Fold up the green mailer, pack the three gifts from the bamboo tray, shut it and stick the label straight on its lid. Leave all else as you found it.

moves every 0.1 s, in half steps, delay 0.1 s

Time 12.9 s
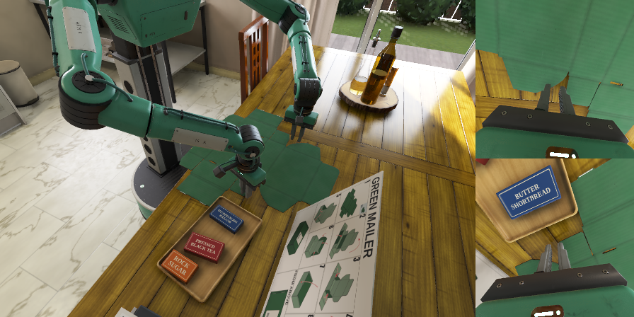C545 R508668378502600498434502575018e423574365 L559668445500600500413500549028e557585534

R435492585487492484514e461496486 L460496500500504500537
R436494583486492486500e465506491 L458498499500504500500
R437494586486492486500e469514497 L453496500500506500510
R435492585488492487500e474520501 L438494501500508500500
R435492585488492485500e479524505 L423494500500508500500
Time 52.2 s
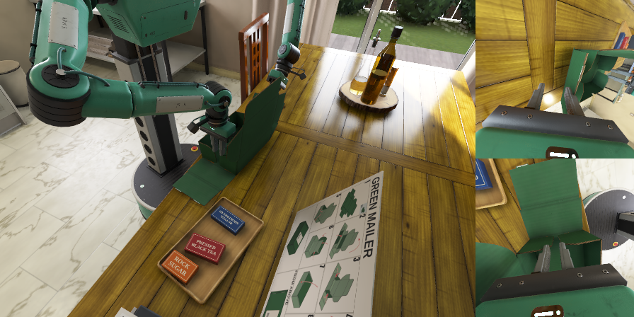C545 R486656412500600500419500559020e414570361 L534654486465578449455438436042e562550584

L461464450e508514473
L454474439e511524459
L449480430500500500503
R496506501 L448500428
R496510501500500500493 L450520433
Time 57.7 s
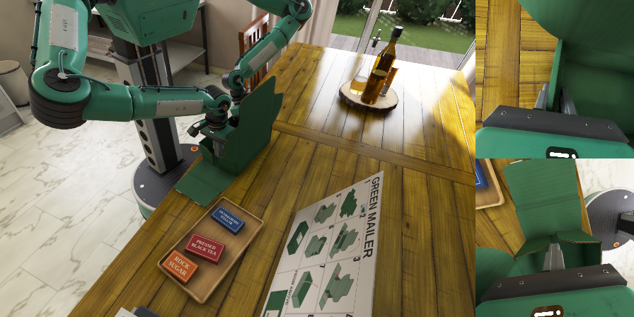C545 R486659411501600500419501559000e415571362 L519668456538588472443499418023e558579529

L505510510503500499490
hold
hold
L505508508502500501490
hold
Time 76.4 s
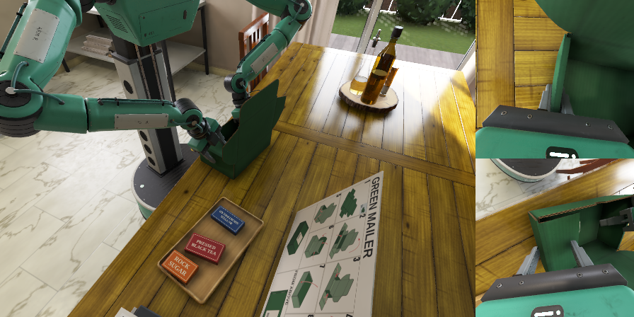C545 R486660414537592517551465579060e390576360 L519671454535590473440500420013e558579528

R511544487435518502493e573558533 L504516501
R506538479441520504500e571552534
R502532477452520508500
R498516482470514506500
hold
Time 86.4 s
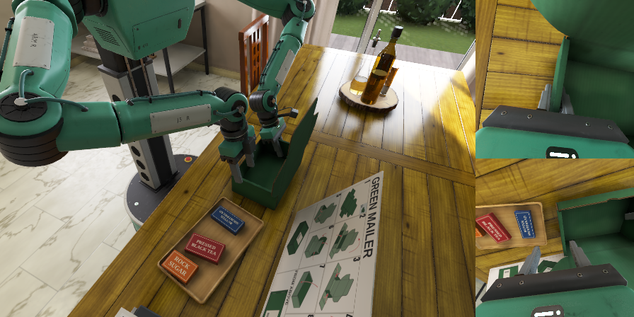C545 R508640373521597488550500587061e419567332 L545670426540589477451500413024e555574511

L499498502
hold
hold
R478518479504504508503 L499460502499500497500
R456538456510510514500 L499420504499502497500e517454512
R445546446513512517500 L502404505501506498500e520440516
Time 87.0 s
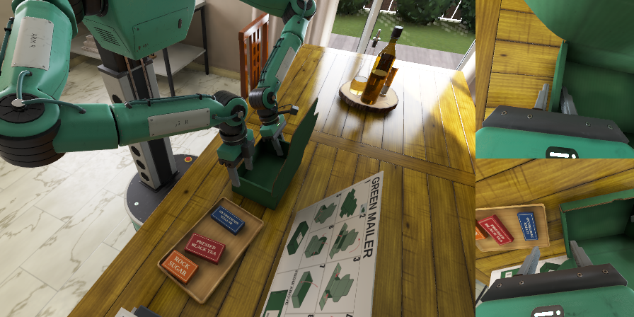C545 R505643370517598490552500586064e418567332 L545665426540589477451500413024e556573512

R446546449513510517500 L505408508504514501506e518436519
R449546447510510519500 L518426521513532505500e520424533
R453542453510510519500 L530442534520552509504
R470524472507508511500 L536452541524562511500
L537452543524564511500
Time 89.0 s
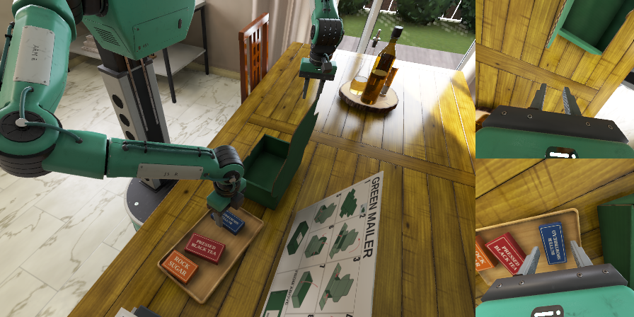C545 R495668354499600500562500578064e412575333 L566625449500600500402500522034e562531535

R497508501
R497500501
R497498501500500500497
R499498502
R499498502500500500497
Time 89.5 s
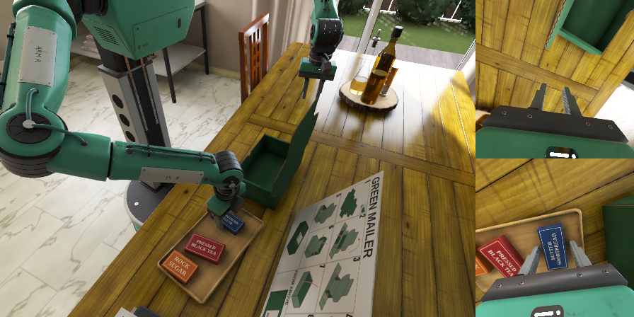C545 R495671354500600500562500578061e413576334 L566625449500600500402500522034e562531535

hold
R497498501500500500497
hold
R498498499500500500497
hold
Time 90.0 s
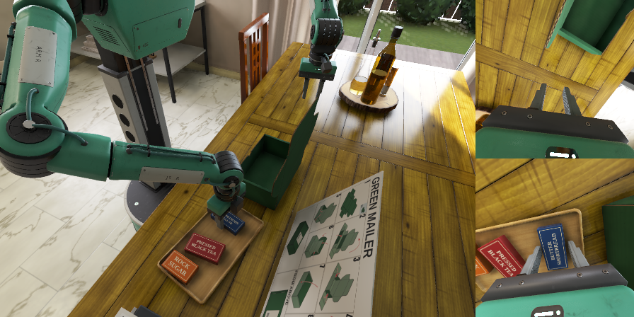C545 R495671354500600500562500578052e413576334 L566625449500600500402500522034e562531535

R499498502498500499497
hold
R499498502500500500497
hold
R497498501500500500497
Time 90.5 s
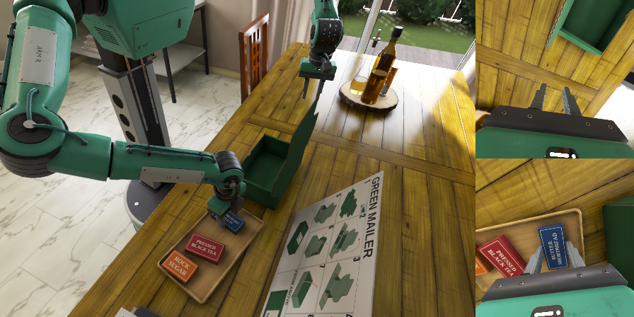C545 R495671354500600500562500578046e413576334 L566625449500600500402500522034e562531535

hold
R497498501500500500497
R500498500500500500497
hold
R499498502500500500497
hold
R499492504
R498456510
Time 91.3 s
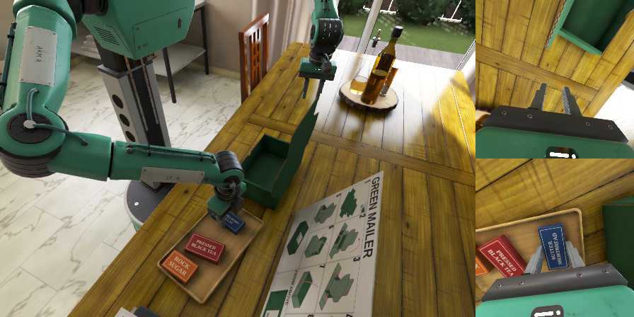C545 R495671354500600500562500578045e413576334 L566625449500600500402500522034e562531535

R501416522
R501402543501498498500
R503410563500496500500e514468492
R506416572500496500500e527470497
R509422574500496500500
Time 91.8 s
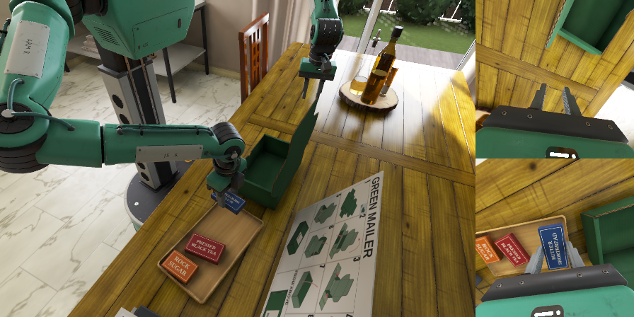C545 R496652363500600500561500579045e412569331 L566624449500600500402500522034e562531535

R516434572500496500500
R527450572499496502500
R542470573499496502500
R552488572502494501500e580506531
R563506572502492501500e586512540
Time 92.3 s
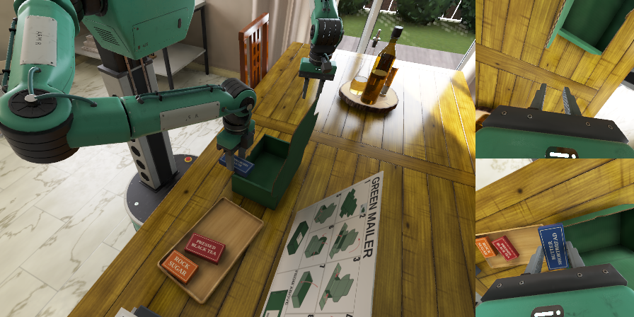C545 R503637382500600499558501581045e425566334 L566624449500600500402500522034e562531535

R572518571500494500500e590518550
R576524572501494498500
R577524570501494498500
R577526570501494498500
R575530568500494500500
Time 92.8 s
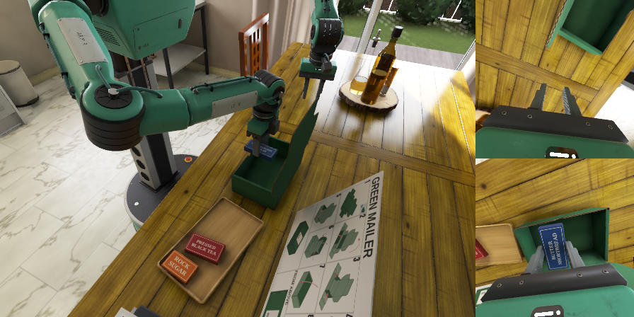C545 R522642401499600500553500585045e448571348 L566625449500600500402500522034e562531535

R561544554498494499500e561520567
R541564538499496497500
R519586518
R503598503
R494586498
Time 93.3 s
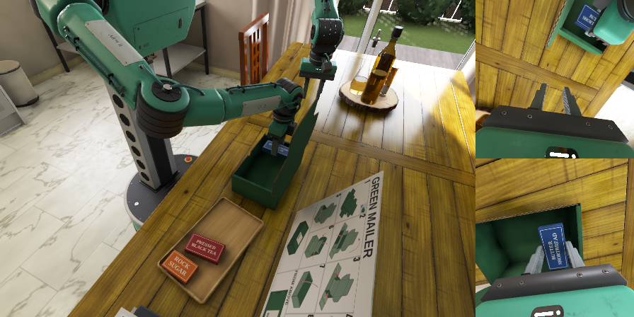C545 R537657414499600500550501587045e462579364 L566625450500600500402500522034e562531535

R494562498
R496532499e502512511
hold
hold
hold
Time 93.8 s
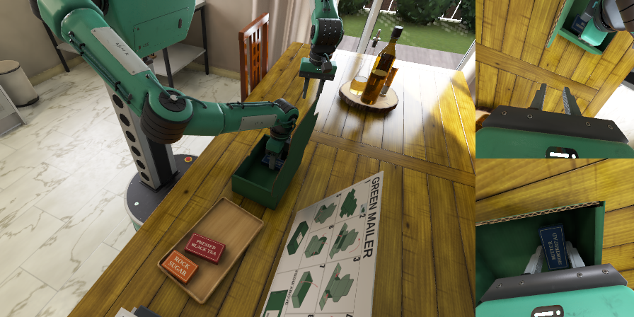C545 R537671414500600500549500587045e461586368 L566625450500600500402500522034e562531535

hold
hold
hold
R497498497
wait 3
R497498501500500500508
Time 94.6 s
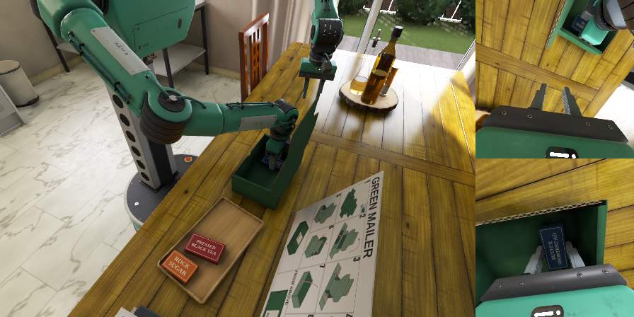C545 R537671413500600500550500587045e461586368 L566625450500600500402500522034e562531535

hold
hold
hold
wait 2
R498454499
R496410499
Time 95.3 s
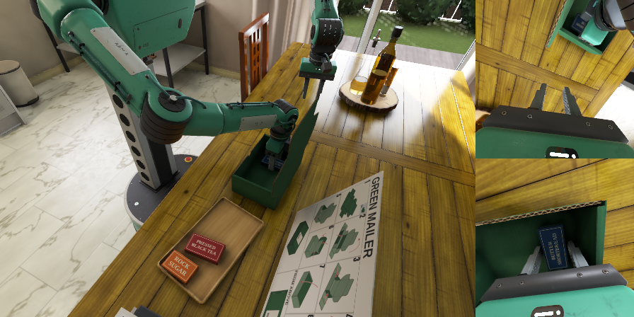C545 R536671413500600500550501587053e461586368 L566625450500600500402500522034e562531535

R494394494e500448466
R483408488500500500505
R459434466500498500500
R433464446502496501509
R420480433502496501500
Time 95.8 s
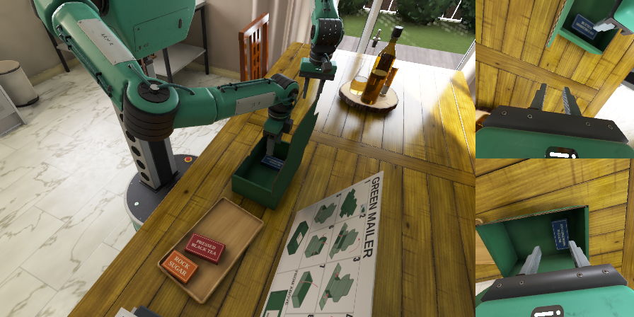C545 R531648408500600500549500587062e458575357 L566625450499600500402500522034e562531535

R419482430500496500504e427482437
R418482432499496502500e424476440
R418482432499496502504e420478445
R423486430500496500500e418480451
R429490427500496500500
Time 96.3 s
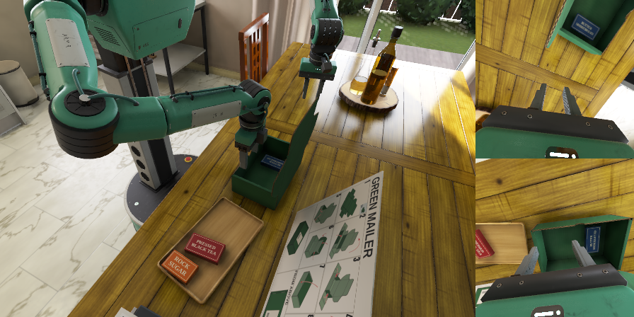C545 R509644390500600500545500589070e436570340 L566625450500600500402500522034e562531535

R434496423
R440504419499496502500
R448512415
R455518413500496500500e434490482
R459524408500496500500e443486486
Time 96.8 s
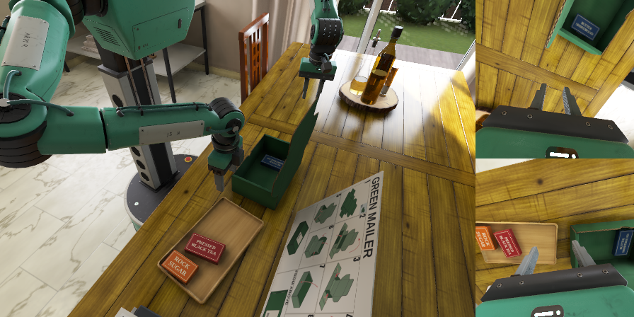C545 R494645368500600500542500591070e414566331 L566624449500600500402500522034e562531535

R462526405500496500500
R464526406500496500500
R461526407
R461528407500496500500
R466524413
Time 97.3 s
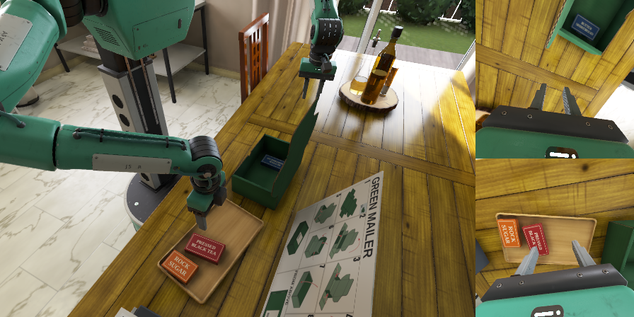C545 R483652343500600500539500592070e398564328 L566625449500600500402500522034e562531535

R479514446
hold
R499498502
hold
hold
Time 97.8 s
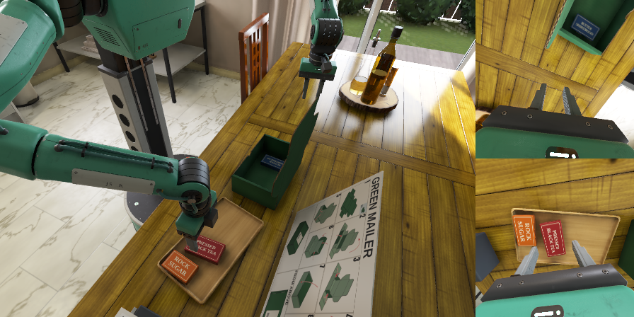C545 R479655333500600501538499592070e393564328 L566625449500600500402500522034e562531535

hold
hold
R501496504
hold
R501498504
hold
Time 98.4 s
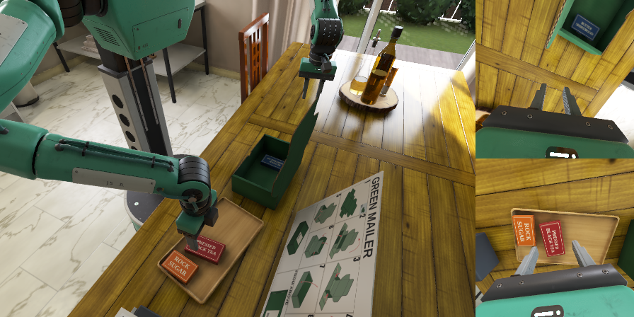C545 R480655333500600500538500592070e393564328 L566625449500600500402500522034e562531535

hold
R513516494e527502501
R529532485e545514506
R537540481
R531542484498498499500
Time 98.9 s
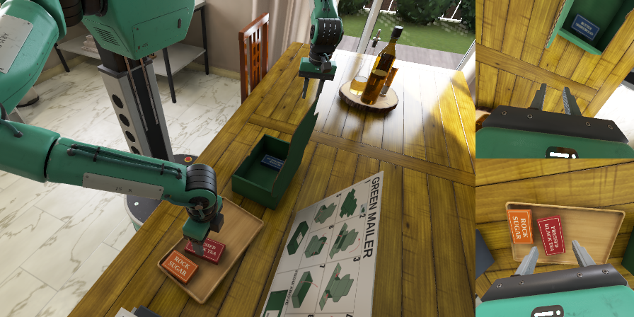C545 R484660331500600501538499592070e398565328 L566624449500600500402500522034e562531535

R519546490498498499500
R505548498
R499532502
R497510501
hold
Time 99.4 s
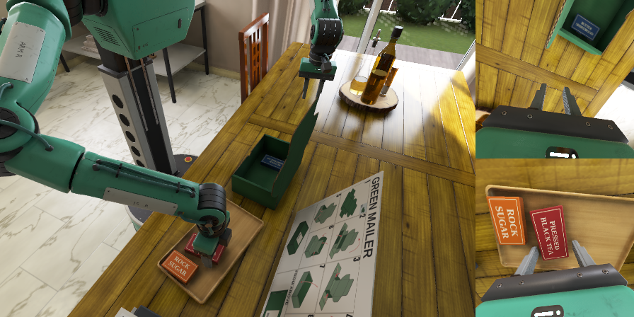C545 R487671329500600500537500593070e405572331 L566624449500600500402500522034e562531535

R499498502500500500497
R499498502
R499498502500500500497
hold
R499496502500500500497
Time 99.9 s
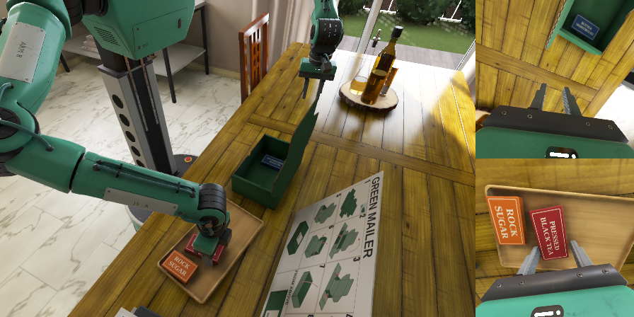C545 R487671329500600500537500593064e405572331 L566625449500600500402500522034e562531535

hold
R499498502500500500497
hold
R497498501500500500497
hold
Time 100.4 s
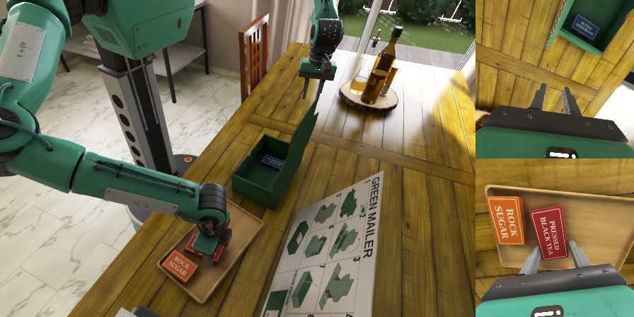C545 R487671329500600500537500593055e405572331 L566625449500600500402500522034e562531535

R499498502500500500497
R499498502
R499498502498500499497
hold
hold
R502462513
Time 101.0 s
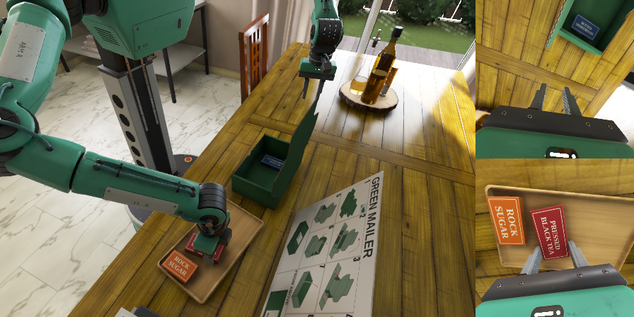C545 R487671329500600500537500593055e405572331 L566625449500600500402500522034e562531535

R506428530500502500500
R516424555e507470492
R524442581500504500500e524482498
R528452593500504500500e531494503
R528454593500504500500e538496505
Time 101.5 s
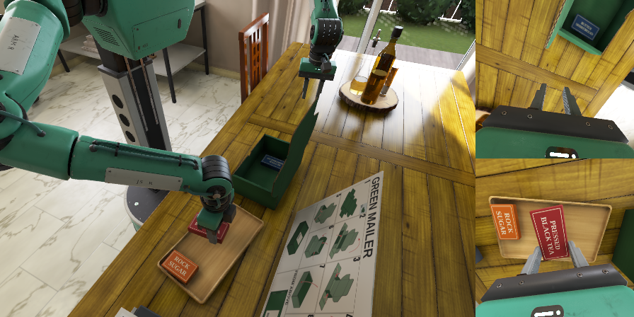C545 R491657340500600500539500592055e405566329 L566624449500600500402500522034e562531535

R531456590500504500500e544498508
R534458589502504501500e553498511
R541466587502504501500e562504516
R549474582500506500500e571506522
R559484579500506500500e579512529
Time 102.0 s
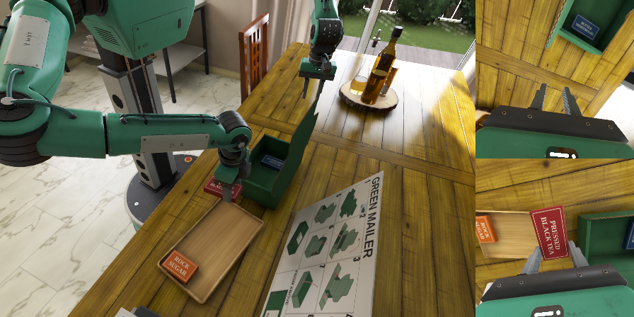C545 R500647364500600500543500590055e417566331 L566624449500600500402500522034e562531535

R567490573500504500500e585512535
R573498569500504500500e589514543
R578504567500504500500e588516549
R580506565500504500500e586516555
R577510562501504498500e583518560
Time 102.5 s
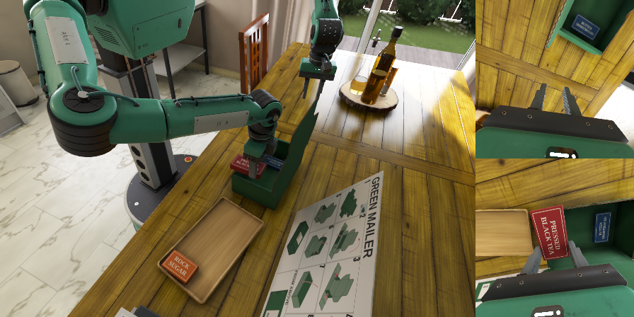C545 R519645383500600500547500588055e439569341 L566625449500600500402500522034e562531535

R558532546501504498500e561526554
R534560529e540538547
R514584514e520546537
R501592503e510548531
R496578499e506540525
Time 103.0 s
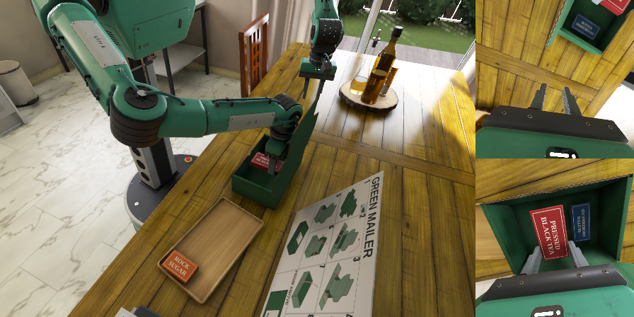C545 R533658394500600500549500587055e453577354 L566625450500600500402500522034e562531535

R496556499
R498528499
hold
hold
hold
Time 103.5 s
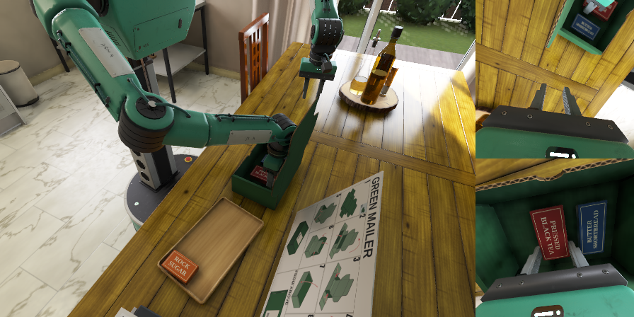C545 R533671394500600500549500587055e454583358 L566625450500600500402500522034e562531535

hold
hold
R496498499
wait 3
R498498499500500500508
hold
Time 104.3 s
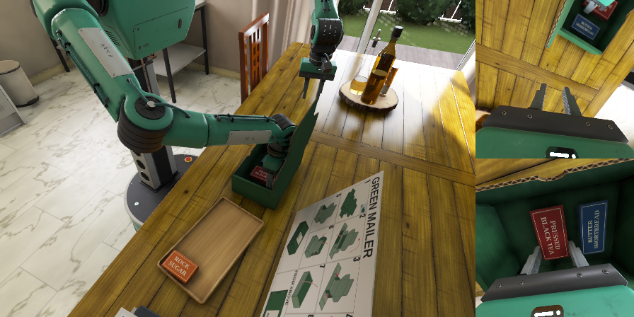C545 R533671394500600500549500587055e453583358 L566625449500600500402500522034e562531535

hold
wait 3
R497454501
R496412499
R494396494500498500500e498450471
R484408486500494500509e492452469
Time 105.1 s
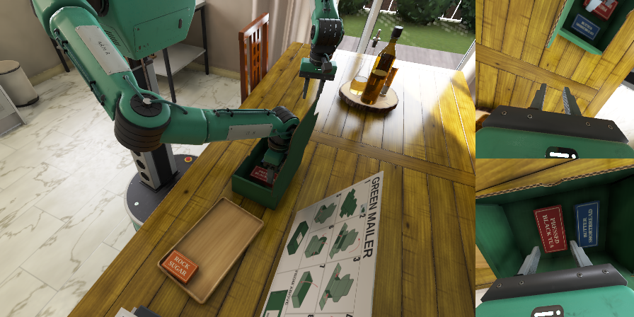C545 R533662393500600500549500587063e453579355 L566625449500600500402500522034e562531535

R464434464500480500500e468462459
R442464438500466500513e444472448
R432478424499458502500e431472445
R428480423499456502509
R429480425500456500500
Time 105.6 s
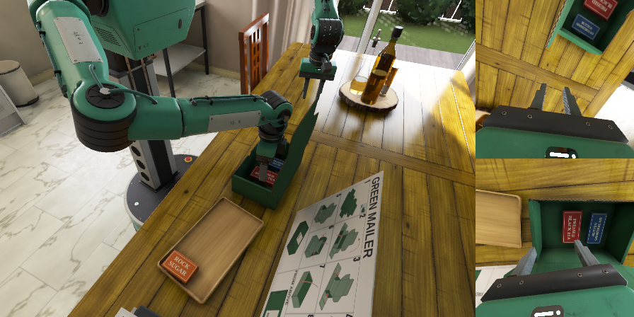C545 R523647382500600500529500596079e441569342 L566625449500600500402500522034e562531535

R429482425502456501508
R430484423500456500500
R430488423500458500503e426474469
R429496425499458502500e429474474
R431502426499458502500
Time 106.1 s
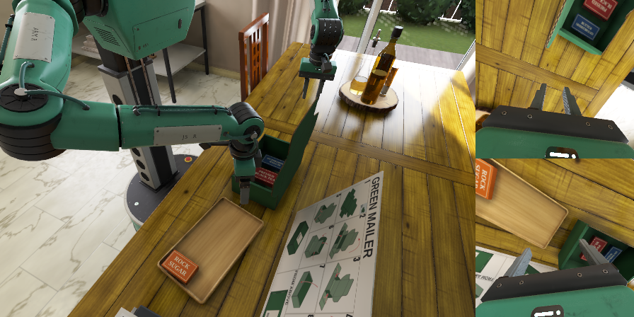C545 R504643361501600500488500599099e419562331 L566625449500600500402500522034e562531535

R431510426500458500500
R431518426500458500500
R431522426500456500500
R433524427500456500500e444492495
R433524427500458500500e444490497
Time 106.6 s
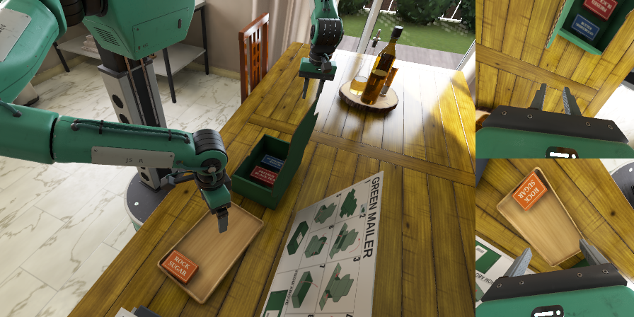C545 R485646341500600500450500587099e399559327 L566624449500600500402500522034e562531535

R433524427498458499500e451496499
R431526426498458499500e455496501
R437524432500460500500
R460512458500474500500
R486502486
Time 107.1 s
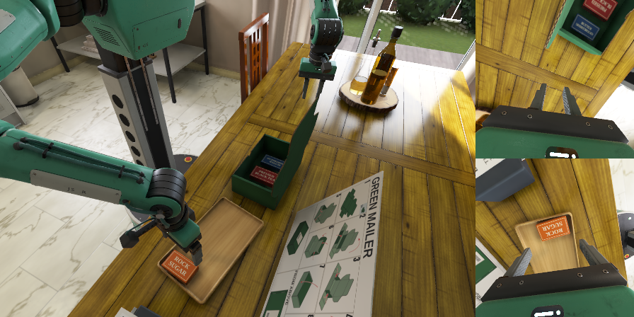C545 R467653321500600501421500561099e384557327 L566624449500600500402500522034e562531535

hold
hold
hold
hold
R499498504
R501498504
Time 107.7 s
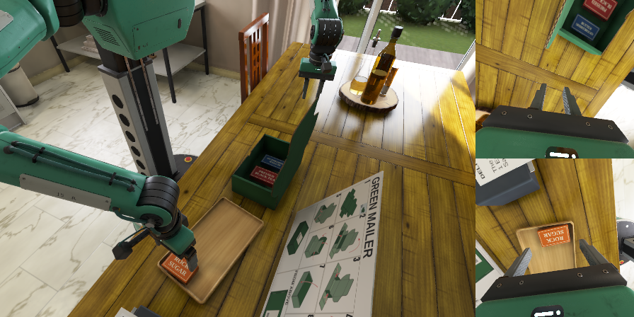C545 R466654319500600500418500558099e382557327 L566624449500600500402500522034e562531535

R501498504
hold
hold
hold
R499532496500496500497
R499566491500492500500
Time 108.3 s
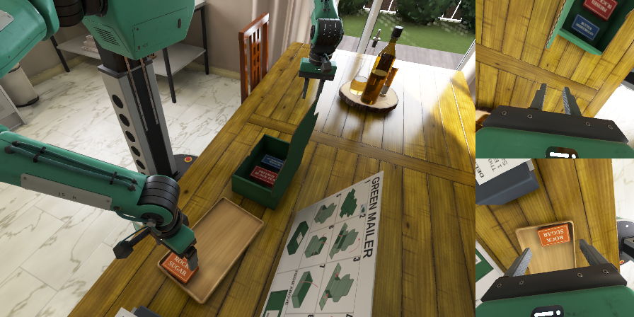C545 R466654320500600500418500558099e383557327 L566624449500600500402500522034e562531535

R499574496500492500500
R498558499
R499532502
hold
hold
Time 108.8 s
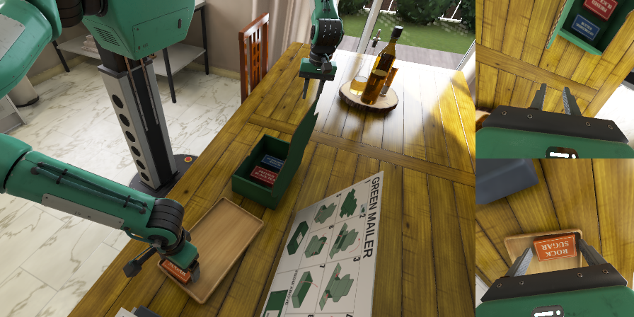C545 R466669318500600500416500554096e388564328 L566625449500600500402500522034e562531535

R499496502500500500497
R499498502
R499498502498500499497
hold
R499498502500500500497
